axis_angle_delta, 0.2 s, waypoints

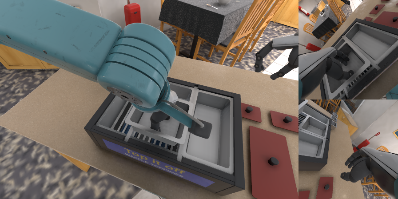R 518 -350 186, 0 0 -100, 82 58 0, 27, tips 15 26 125, 21 68 125, 4 67 125. L 356 -25 144, -20 9 -98, -89 41 22, 36, tips 14 -37 122, 21 -93 125, 4 -83 126. Base. Head 0 50. Camera 183 0 455, 64 0 -77, 0 -100 0

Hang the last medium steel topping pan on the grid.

right position: 0.0 0.0 0.0; gripper: 2.6; thumb: 0.0 0.0 0.0; index: 0.0 0.0 0.0; middle: 0.0 0.0 0.0
left position: 0.0 0.0 0.0; rotation: -0.07 -1.00 -0.07 0.1; gripper: 9.6; thumb: 0.3 5.1 -0.2; index: 0.0 -0.1 0.0; middle: -0.2 -3.7 -0.9
base: 0.0 0.0 0.0
head: 0.1 0.0
